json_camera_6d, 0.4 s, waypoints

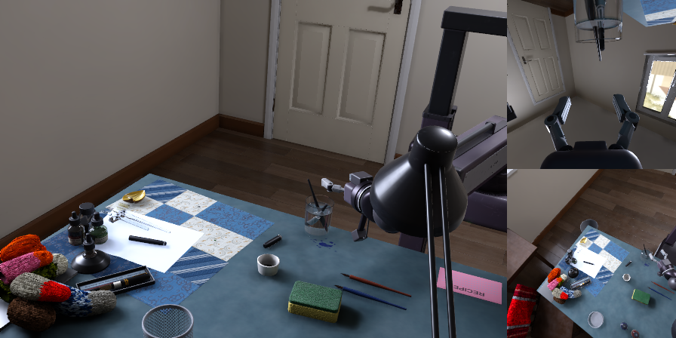R 188 24 1202, -39 -31 87, -92 14 -37, 60. Camera 703, 4 -90 -44
{"arm": {"position": [0.188, 0.024, 1.202], "rotation": [0.005, 0.941, 0.338, -0.919, 0.137, -0.368], "gripper": 0.060}}

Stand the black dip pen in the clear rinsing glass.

{"done": true}
